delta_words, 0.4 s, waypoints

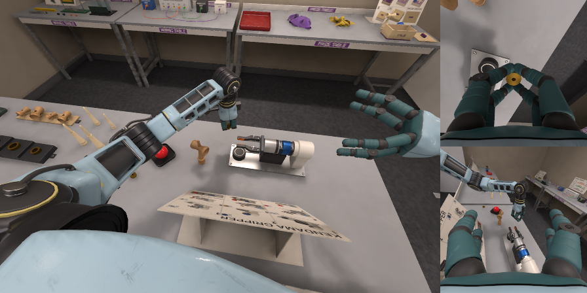R 282 258 249, -84 20 51, 47 -21 86, 112, tips 19 -66 131, 19 66 131, -19 66 131, -19 -66 131. L 31 512 479, 6 99 12, -17 -11 98, 0, tips 19 6 131, 19 -5 131, -19 -6 131, -19 5 132. Base. Camera 1480, 0 81 59, 100 0 0

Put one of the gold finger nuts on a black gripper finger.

R right 0 tipaway 0 L right 86 up 16 near 29 tipnear 6 ccw 58 tipright 2 open 1t500495498i500509496m500511495r500489495 B500500500
